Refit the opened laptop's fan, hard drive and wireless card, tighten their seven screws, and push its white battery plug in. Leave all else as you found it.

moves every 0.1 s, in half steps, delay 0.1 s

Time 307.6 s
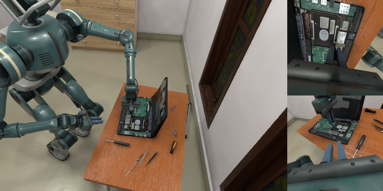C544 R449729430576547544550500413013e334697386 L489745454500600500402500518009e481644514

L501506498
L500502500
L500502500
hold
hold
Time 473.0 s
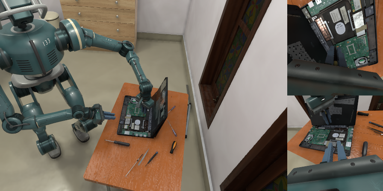C544 R467729438584547527530500405013e349699398 L511743457500600500426500567009e480665522

Le516466494
Le514468493
Le515468491
Le513470491
L500500500e511472490
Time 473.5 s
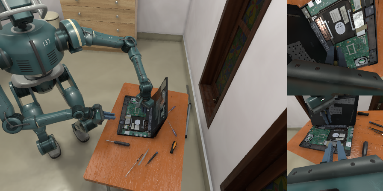C544 R467729438584547527530500405013e349699398 L511743457500600500426500567009e484656520

Le509474489
Le510474487
Le510472487
Le510472487
L499500502e508474486
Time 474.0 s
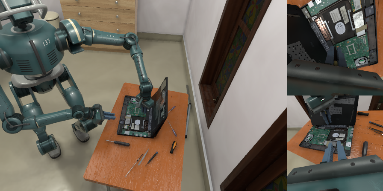C544 R467729438584547527530500405013e349699398 L511743457500600500426500567009e487649517

Le507476484
Le508472482
Le508472482
Le507476481
hold
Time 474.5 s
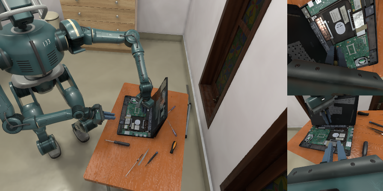C544 R467729438584547527530500405013e349699398 L511743457500600500426500567009e489642513

hold
hold
hold
hold
L502502496
L502504490
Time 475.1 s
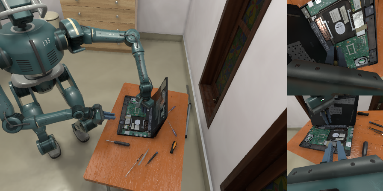C544 R467729438584547527530500405013e349699398 L511743457500600500426500567009e489642512

L506506483
L506508478
L507508481
L505504485
hold
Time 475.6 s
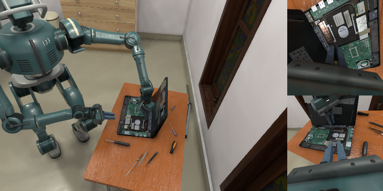C544 R467729438584547527530500405013e349699398 L512745453500600500426500568009e489643507

hold
L500500500
hold
L500502500
L500508500
L500514500
L500512500
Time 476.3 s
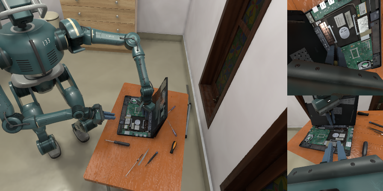C544 R467729438584547527530500405013e349699398 L512747452500600500426500568009e489644506

L500506500
hold
L500502500
hold
hold
hold
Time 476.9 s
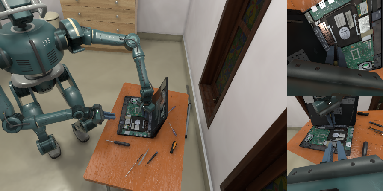C544 R467729438584547527530500405013e349699398 L512748452500600500426500568009e489645506

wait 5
R500502500e499508502 Le502496496
R500504500e499512502 L500504500
R500506500e499510502 L501506498
R500502500e500504500
L500500500
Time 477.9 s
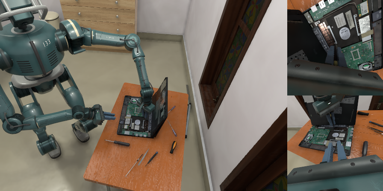C544 R467730438584547527530500405013e349700398 L512748452500600500426500567009e489645505

hold
hold
L500500500500510500500
L500502500500520500500
L502502501500528500500
L502502501500532500500
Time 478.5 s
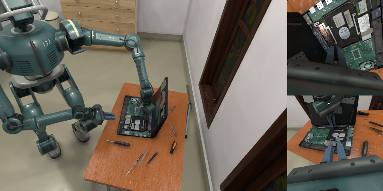C544 R467730438584547527530500405013e349700398 L512748452500600500433500574009e489645506

L500502500500538500500
L500502500502544501500
L500502500502552501500
L500502500500556500500
L500502500500558500500e500498500
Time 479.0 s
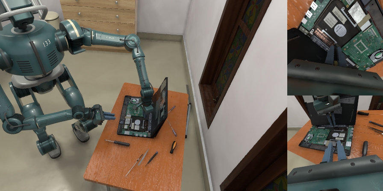C544 R467730438584547527530500405013e349700398 L513748452500600500467500594009e489646506

L500502500500556500500
L500502500502552501500
L500502500500544500500
L500502500500526500500
hold
